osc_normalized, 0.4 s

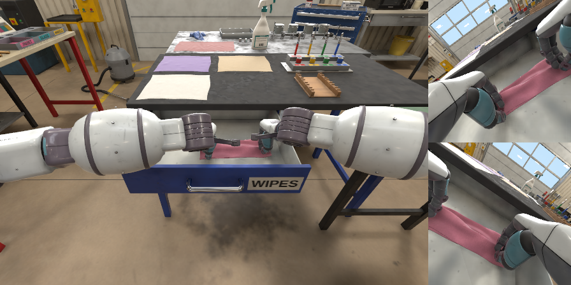R 816 -185 743, 15 0 -99, 99 -1 15, 0, tips 22 50 151, 30 67 153, 6 69 154. L 797 20 743, 16 0 -99, -99 0 -16, 9, tips 22 -43 153, 30 -72 155, 6 -72 154. Base. Head 0 40. Camera 264 0 1235, 77 0 -64, 0 -100 0

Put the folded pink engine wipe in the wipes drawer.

[0.007, -0.001, -0.008, 0.000, 0.000, 0.000, 0.94, -0.003, -0.025, 0.011, 0.000, 0.014, 0.010, 0.000, 0.006, 0.005, 0.007, -0.001, -0.011, 0.000, 0.000, 0.000, 0.93, -0.002, -0.014, -0.006, 0.003, 0.016, -0.004, 0.000, 0.000, 0.000, 0.000, 0.000, 0.000, 0.000, 0.000]
